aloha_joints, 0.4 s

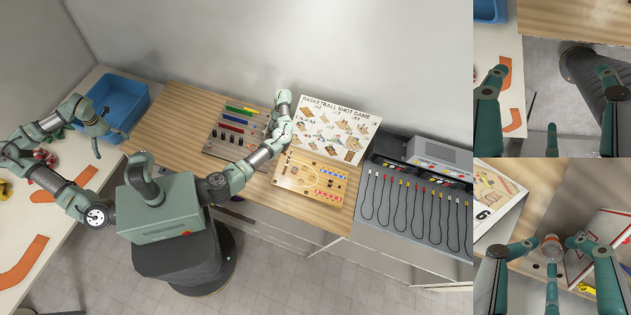R joints 73 64 -73 49 -129 104 77, 482 -638 65, 0 0 -100, 57 82 0, 50, tips 0 -33 146, 28 16 147, -29 16 146. L joints 121 47 -93 115 -105 122 -62, 399 213 329, 0 0 -100, 0 -100 0, 142, tips 0 82 147, 71 -41 147, -71 -41 147. Torso joints 428. Base. Camera -330 -201 1277, 47 -11 -87, -24 -97 0
[2.107, 0.813, -1.619, 2.006, -1.827, 2.132, -1.084, 1.00, 0.000, 0.082, 0.147, 0.071, -0.041, 0.147, -0.071, -0.041, 0.147, 1.266, 1.123, -1.274, 0.862, -2.246, 1.807, 1.336, 0.35, 0.000, -0.033, 0.146, 0.028, 0.016, 0.147, -0.029, 0.016, 0.146, 0.428, 0.000, 0.000, 0.000]

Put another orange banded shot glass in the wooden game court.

[2.107, 0.813, -1.619, 2.006, -1.827, 2.132, -1.085, 1.00, 0.000, 0.082, 0.147, 0.071, -0.041, 0.147, -0.071, -0.041, 0.147, 1.266, 1.122, -1.274, 0.861, -2.247, 1.808, 1.336, 0.28, 0.000, -0.027, 0.146, 0.023, 0.014, 0.147, -0.023, 0.014, 0.146, 0.428, 0.000, 0.000, 0.000]
